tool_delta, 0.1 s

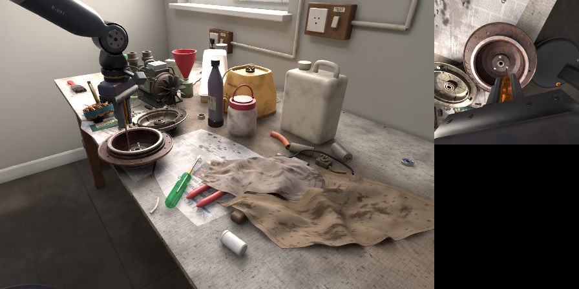R -258 330 714, 0 100 1, -26 1 -96, 19. Base. Camera 461, 0 49 87, 100 0 0

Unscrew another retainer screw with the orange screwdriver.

R499500504500500443481 B500500500
